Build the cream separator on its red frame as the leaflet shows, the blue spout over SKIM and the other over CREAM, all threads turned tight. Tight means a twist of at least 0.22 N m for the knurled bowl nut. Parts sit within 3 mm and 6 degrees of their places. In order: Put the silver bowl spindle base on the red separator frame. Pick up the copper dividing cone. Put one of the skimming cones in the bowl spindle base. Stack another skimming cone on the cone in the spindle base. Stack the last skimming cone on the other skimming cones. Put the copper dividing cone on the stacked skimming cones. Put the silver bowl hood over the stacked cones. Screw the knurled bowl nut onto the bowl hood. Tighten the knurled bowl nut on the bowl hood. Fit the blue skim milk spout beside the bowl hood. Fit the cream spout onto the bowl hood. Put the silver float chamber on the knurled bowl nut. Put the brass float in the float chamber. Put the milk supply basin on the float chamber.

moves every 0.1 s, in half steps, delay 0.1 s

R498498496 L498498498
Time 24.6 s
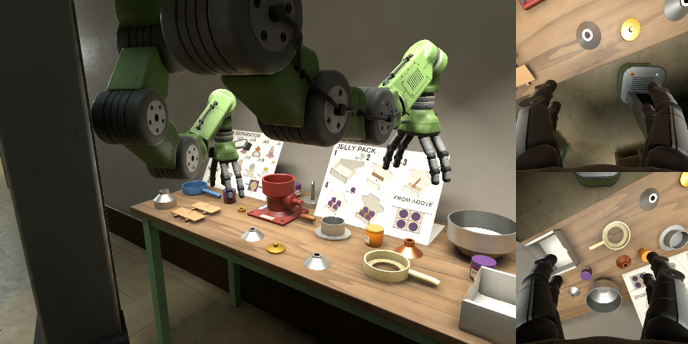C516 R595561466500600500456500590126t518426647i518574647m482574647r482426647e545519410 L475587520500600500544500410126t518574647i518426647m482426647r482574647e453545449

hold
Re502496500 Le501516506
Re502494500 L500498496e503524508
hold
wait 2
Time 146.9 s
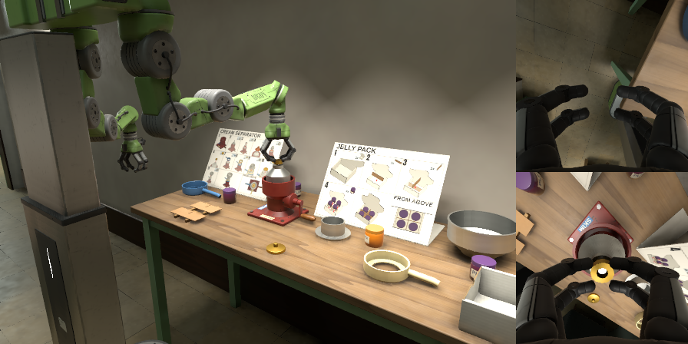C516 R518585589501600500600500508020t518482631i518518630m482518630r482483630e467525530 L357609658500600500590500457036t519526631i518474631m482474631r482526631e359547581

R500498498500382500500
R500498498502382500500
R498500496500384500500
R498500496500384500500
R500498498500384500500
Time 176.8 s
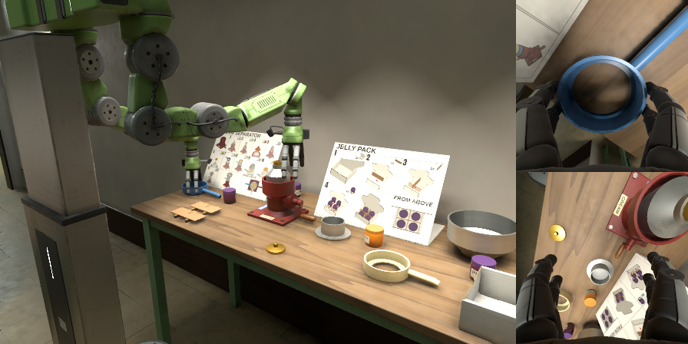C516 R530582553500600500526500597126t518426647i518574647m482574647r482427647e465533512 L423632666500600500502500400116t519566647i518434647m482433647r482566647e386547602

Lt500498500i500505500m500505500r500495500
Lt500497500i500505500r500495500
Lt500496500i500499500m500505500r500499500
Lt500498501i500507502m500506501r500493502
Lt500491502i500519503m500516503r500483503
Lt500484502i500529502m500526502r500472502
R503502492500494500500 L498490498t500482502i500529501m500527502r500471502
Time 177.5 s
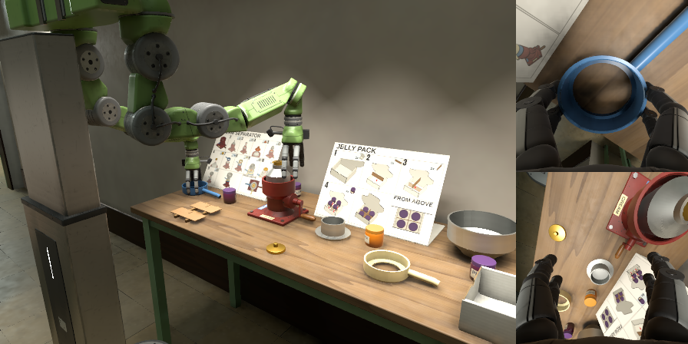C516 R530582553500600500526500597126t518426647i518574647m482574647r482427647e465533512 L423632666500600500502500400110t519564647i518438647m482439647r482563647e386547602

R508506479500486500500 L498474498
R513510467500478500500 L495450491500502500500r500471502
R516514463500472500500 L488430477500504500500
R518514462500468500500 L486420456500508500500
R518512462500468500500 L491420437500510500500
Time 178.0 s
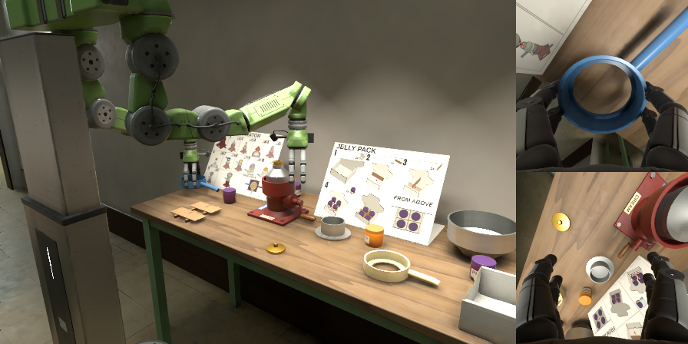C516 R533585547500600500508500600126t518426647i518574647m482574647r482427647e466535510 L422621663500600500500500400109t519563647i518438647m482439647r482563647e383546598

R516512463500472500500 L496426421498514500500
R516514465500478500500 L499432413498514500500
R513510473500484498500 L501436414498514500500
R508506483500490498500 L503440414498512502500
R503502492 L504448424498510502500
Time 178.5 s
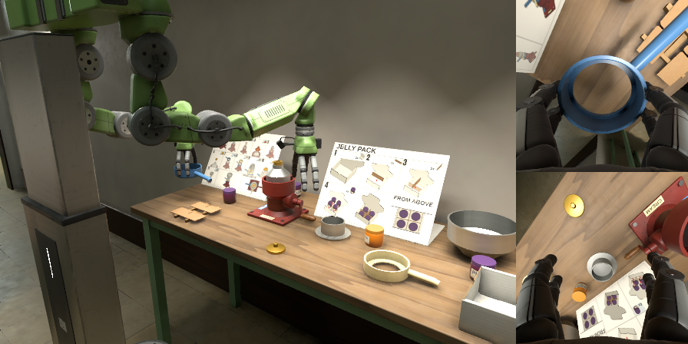C516 R537588538500600500487500599126t518426647i518574647m482574647r482427647e468538508 L421603643500600501488501401109t519563647i518438647m482439647r482563647e376544581

L502460440e487492468
L502472458e492500481
L501484476496502500500
L499492488
L498498496498500500500
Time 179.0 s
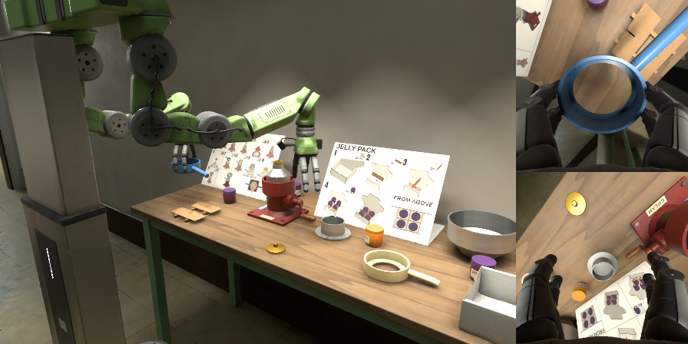C516 R538589538500600500486500599126t518426647i518574647m482574647r482427647e468539507 L422595631500600500484500401109t519563647i518438647m482439647r482563647e373543572

hold
R496498498 L498498498
hold
B500498500
B500491500
B500480500
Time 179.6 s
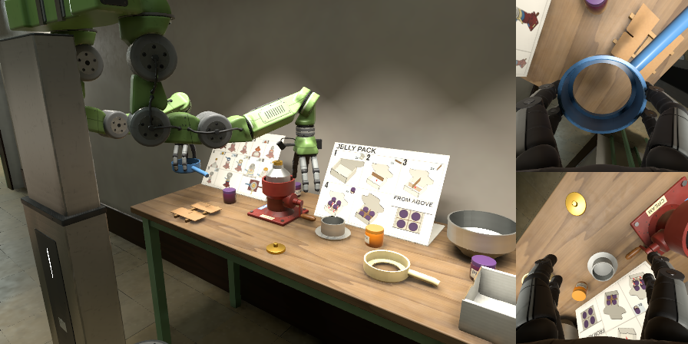C516 R538588538500600500486500599126t518426647i518574647m482574647r482427647e468539507 L422595630500600500484500401109t519563647i518438647m482439647r482563647e373542572

B500470501
B500461501
B500453500
B500446500
B500442501
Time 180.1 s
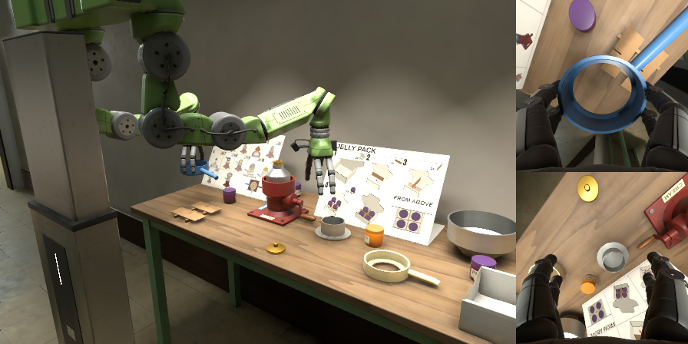C516 R550588527500600500486500599126t518426647i518574647m482574647r482427647e481539497 L435595620500600500484500401109t519563647i518438647m482439647r482563647e385542561

B500439501
B500439501
B500440501
B500443501
B500447501
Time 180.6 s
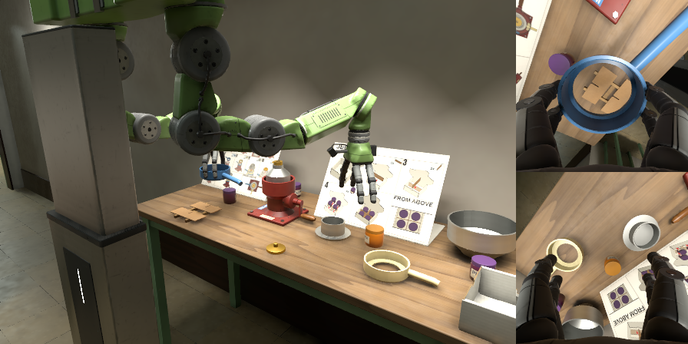C516 R575589507500600500486500599126t518426647i518574647m482574647r482427647e505539477 L459595599500600500485500401109t519563647i518438647m482439647r482563647e409542541

B500453500
B500461500
B500471500
B500481501
B500491500
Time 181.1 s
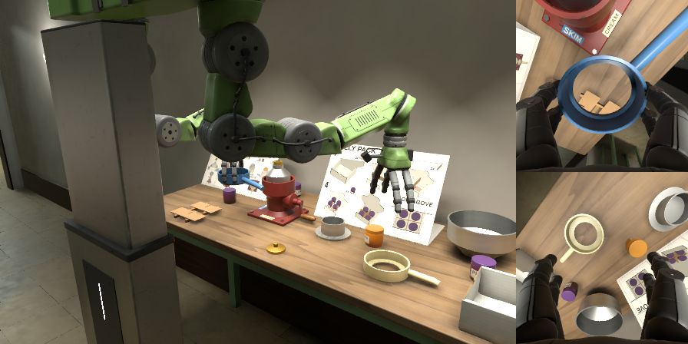C516 R593589492500600500486499599126t518426647i518574647m482574647r482427647e522539462 L477595584499600500485500401109t519563647i518438647m482439647r482563647e427542526

hold
hold
hold
hold
hold
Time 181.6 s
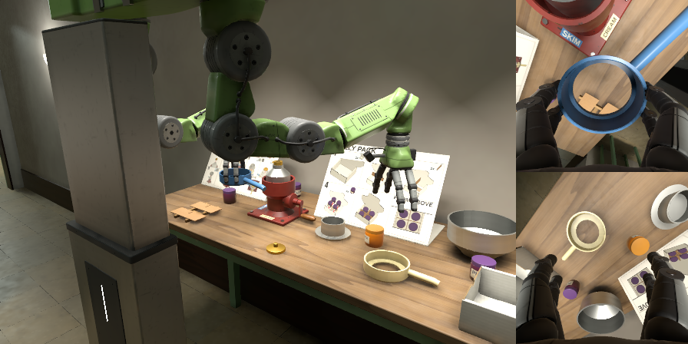C516 R593588492500600500486500599126t518426647i518574647m482574647r482427647e524539460 L477595584500600500485500401109t519563647i518438647m482439647r482563647e428542525

L504478500500510500500
L504458504500524500500
L507442511500544498500
L509438511500562498500
L511440511500572500500
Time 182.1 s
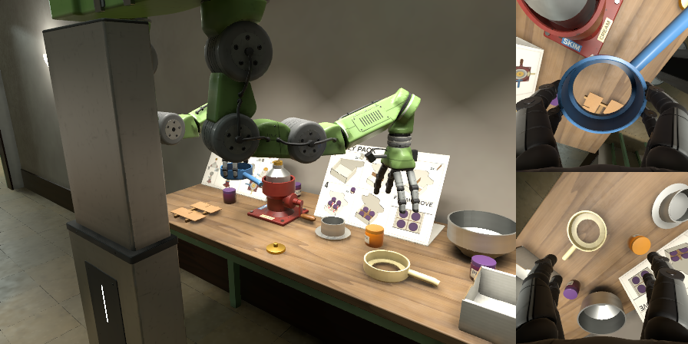C516 R594589491500600500486500599126t518426647i518574647m482574647r482427647e524539460 L479588584500600500468500405109t519563647i518438647m482439647r482563647e430539526

L511450507498576500500
L515458506498576500500
L516466504500576500500
L520470504500576500500
L522474502500576500500
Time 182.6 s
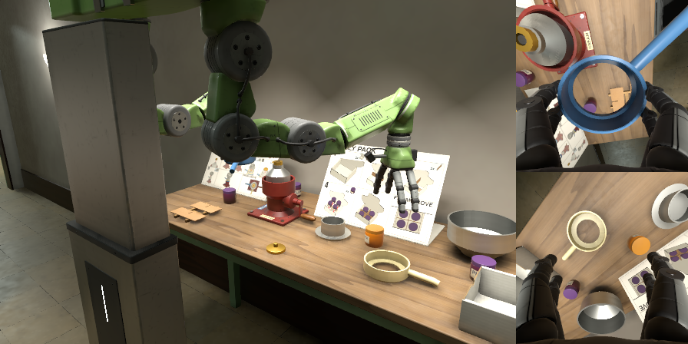C516 R594589491500600500486500599126t518426647i518574647m482574647r482427647e524539460 L483576587500600500419500441109t519563647i518438647m482439647r482563647e434535531

L524480502500576500500
L526486503500576500500
L528488501500576498500
L530492499498576498500e523494512
L530494499500576500500e525490513
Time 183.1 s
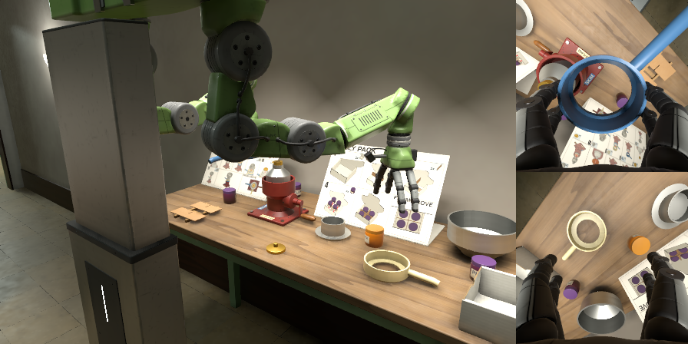C516 R594589491500600500486500599126t518426647i518574647m482574647r482427647e524539460 L490571588500600500401500515109t519563647i518438647m482439647r482563647e440534535

Re502502502 L532496499500576500500e523484510
L534498500500576500500e525486511
L536498500500578498500
L540502500500578498500
L544504499500576498500
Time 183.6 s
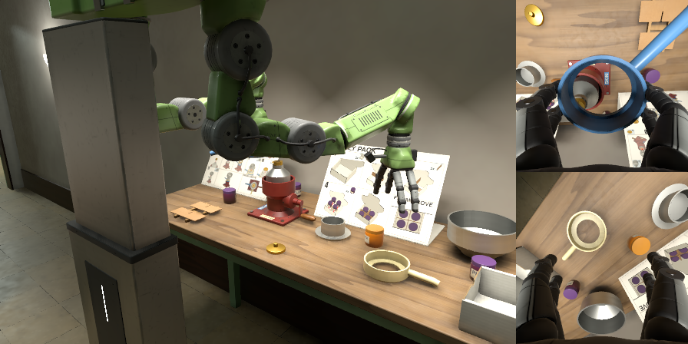C516 R594589491500600500486500599126t518426647i518574647m482574647r482427647e524539460 L499570588500600500429500570109t519563647i518438647m482439647r482563647e446531538

L550506499502576500500
L554508500502572500500
L554510500500552498500
L547510497500530498500t499483502i501527501m501527502r501471502
L532506497502514498500
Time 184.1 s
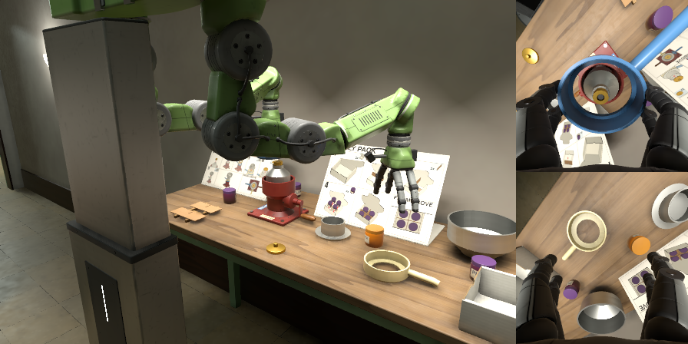C516 R594589491500600500486500599126t518426647i518574647m482574647r482427647e524539460 L514573588500600499492501600109t519563647i518438647m482439647r482563647e456533542

L516502500
L504498498
Le498466498
L496498500
L496498500500500500500
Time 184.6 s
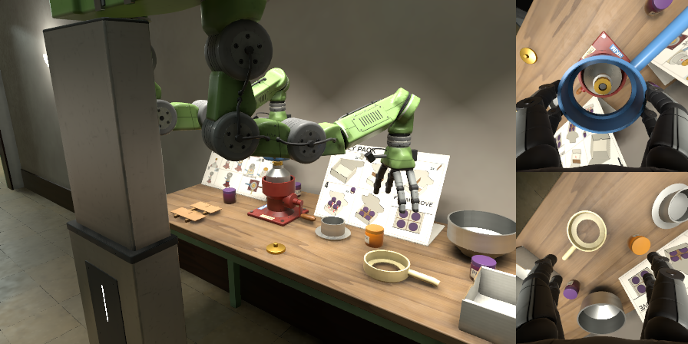C516 R594589491500600500486500599126t518426647i518574647m482574647r482427647e524539460 L519574588500600500498500600109t519563647i518438647m482439647r482563647e460534543

L498498500
hold
hold
hold
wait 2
L494498499
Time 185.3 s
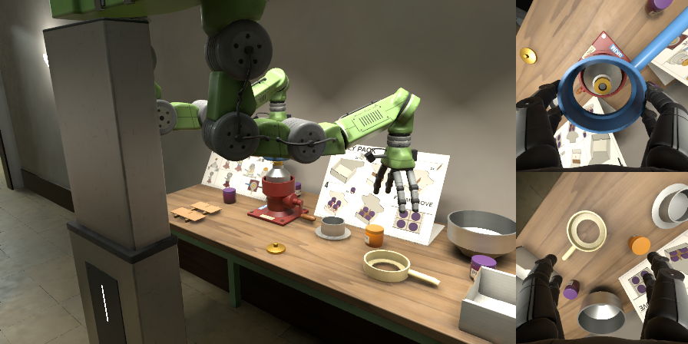C516 R594589491500600500486500599126t518426647i518574647m482574647r482427647e524539460 L519574588500600500498500600109t519563647i518438647m482439647r482563647e460534543

hold
hold
hold
Re502490502 L496518500502500502500
L496538502
L496552500
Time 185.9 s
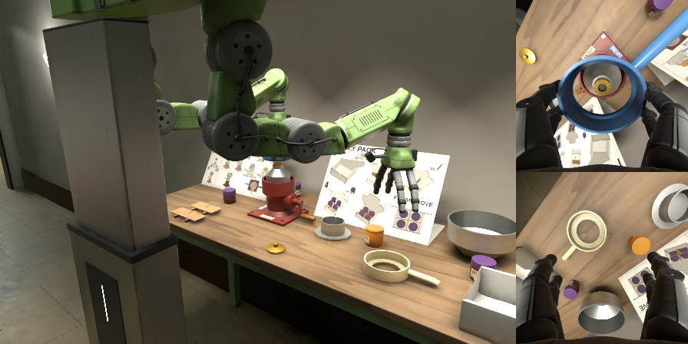C516 R594588491500600500486500599126t518426647i518574647m482574647r482427647e524539460 L518576589500600500498499600109t519563647i518438647m482439647r482563647e459535543

L498556500
L498558500
L496554500500500500500
L496542498
L496528498
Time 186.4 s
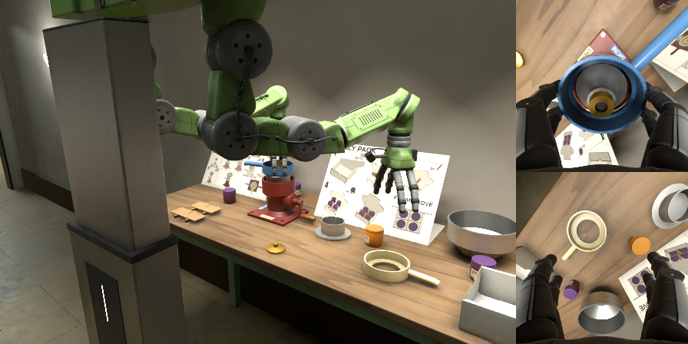C516 R594589491500600500486500599126t518426647i518574647m482574647r482427647e524538460 L518591589499600500498500600109t519563647i518438647m482439647r482563647e458542542

L498516500
L498512500
hold
hold
hold
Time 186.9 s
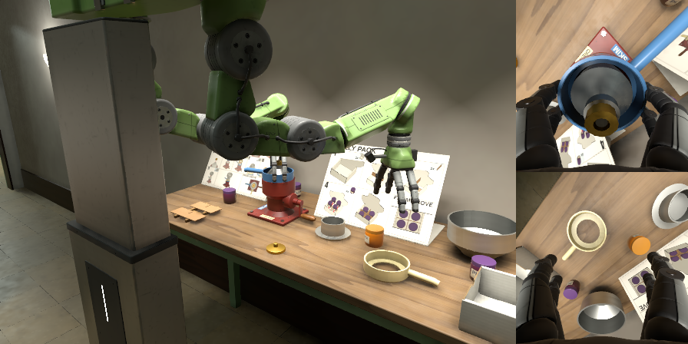C516 R594589491500600500486500599126t518426647i518574647m482574647r482427647e524538460 L518596589499600500498500600109t519563647i518438647m482439647r482563647e458545542

hold
hold
L498498498
hold
L498498498
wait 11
L498500498t500491502i500513502m500514502r500485502
Lt499500500i500500501m500500501r500500501
Lt500501500i500499500m500499500r500501500
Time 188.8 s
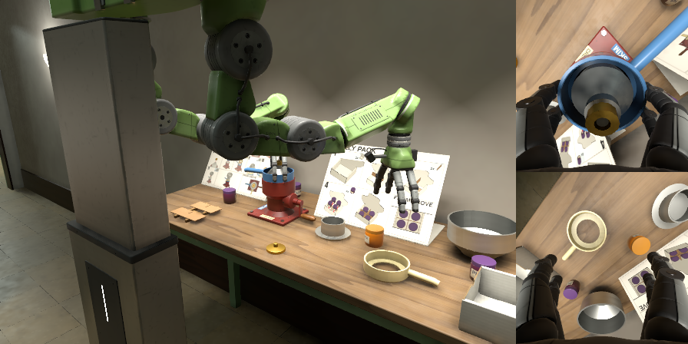C516 R594589491500600500486500599126t518426647i518574647m482574647r482427647e524538460 L519596589499600500498500600109t519563647i518438647m482439647r482563647e458545542

Lt500502500i500499500m500499500r500501500
Lt500502500i500499500m500499500r500502500
R496500500 L496496500t500502500i500498500m500498500r500502500
R491516491500504500500 L496478500t500507500i500492500m500492500r500508500
R486536482500510500500 L496454500t500508500i500492500m500491500r500508500
R481558474500522500500 L494426499t500505500i500494500
R477572467500530500500 L484412498
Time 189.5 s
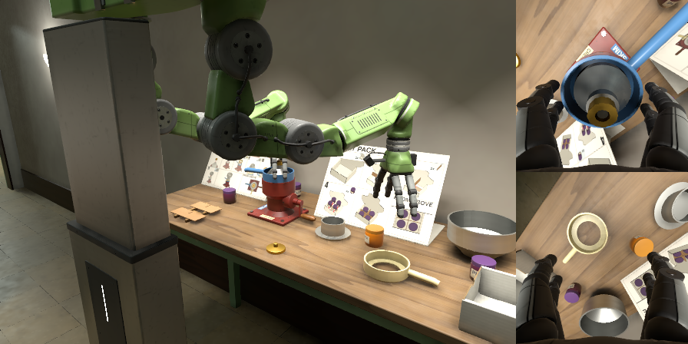C516 R593592490500600500489500599126t518426647i518574647m482574647r482427647e522540459 L519592589499600501498499600126t518572647i518428647m482429647r482573646e458543542

R478578463500534500500 L450424499500498500500
R477578465500534498500 L416454495
R479564472500526498500 L396492491498496500500
R480548476498514498500 L395520485
R488530485498506500500 L402544478498496502500
